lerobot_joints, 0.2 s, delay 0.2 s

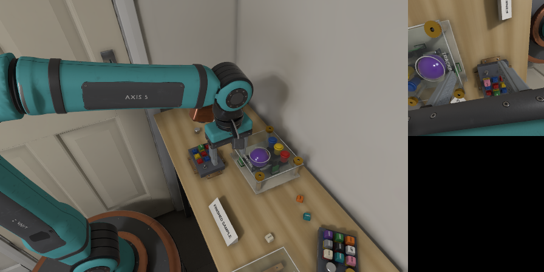R joints 16 -13 118 1 74 -95, 498 -126 102, 0 1 -100, -98 20 0, 76. Camera 212 -483 632, 36 61 -70, 82 -57 -7
{"j1.pos": 16.4, "j2.pos": -12.7, "j3.pos": 118.3, "j4.pos": 0.6, "j5.pos": 74.3, "j6.pos": -95.3, "grip.pos": 69}

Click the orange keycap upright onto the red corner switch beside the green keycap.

{"j1.pos": 28.0, "j2.pos": -4.6, "j3.pos": 111.1, "j4.pos": 0.1, "j5.pos": 73.2, "j6.pos": -129.7, "grip.pos": 69}
